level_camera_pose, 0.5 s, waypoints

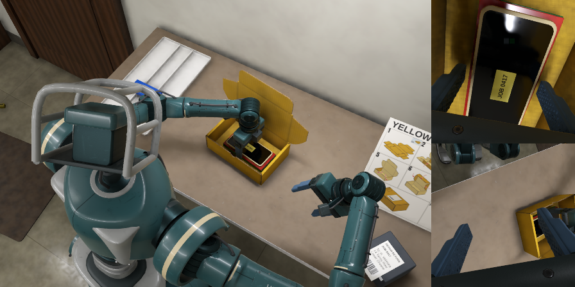R 204 1122 524, -55 80 23, -61 -57 54, 80. L 62 1331 833, -1 100 -1, 66 1 75, 87. Base. Camera 1366, -3 84 54, 100 4 0
R551781381445580523439443554080 L515833458499600499566501575087 B500500500

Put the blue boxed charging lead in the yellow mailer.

R551780381 L515824459500600499566501575087
